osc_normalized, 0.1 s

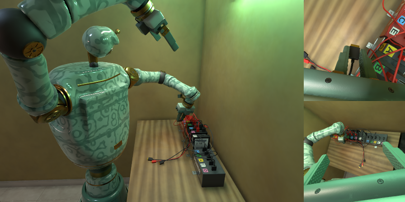R 383 36 692, 23 68 -69, 80 -54 -27, 110. L 307 451 192, -37 9 -92, 66 73 -20, 21. Base. Camera 645 -542 700, -46 82 -34, 88 48 -2

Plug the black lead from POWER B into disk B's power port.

[0.000, 0.000, 0.000, 0.000, 0.000, 0.000, -1.00, 0.074, 0.031, 0.050, -0.086, -0.059, -0.032, 1.00, 0.000, 0.000, 0.000]
